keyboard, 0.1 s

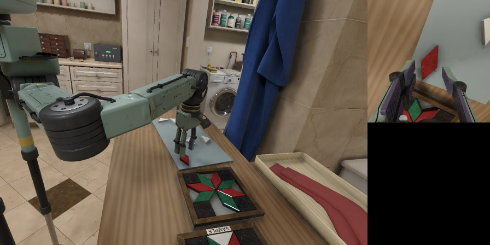R 44 360 589, 0 100 0, 71 0 70, 47. Base. Camera 422, 4 40 91, 99 -10 0

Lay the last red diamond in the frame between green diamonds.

> f1 w1 x1
